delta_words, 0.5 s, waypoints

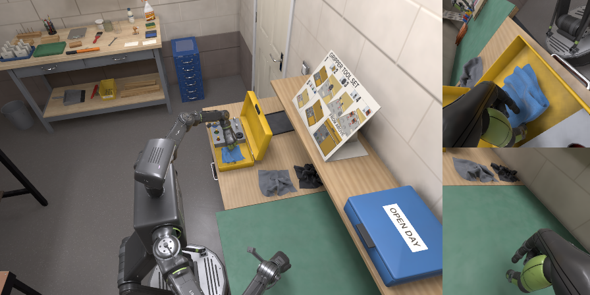R 159 1285 492, -10 99 11, 76 0 65, 5, tips 15 33 125, 16 62 126, 6 44 74, -10 41 66, -21 39 60. L -17 1369 1277, 16 98 13, -21 -9 97, 11, tips 15 -28 124, 15 -65 125, 6 -44 74, -10 -40 66, -22 -39 59. Base. Camera 1397, -4 73 68, 100 6 0

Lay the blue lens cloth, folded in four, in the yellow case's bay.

R tipaway 0 open 1t500500500i499500500m500500500r500500500l500500500 L right 3 up 33 near 7 ccw 1 close 1t500499500i500500500m500500500r500500500l500500500
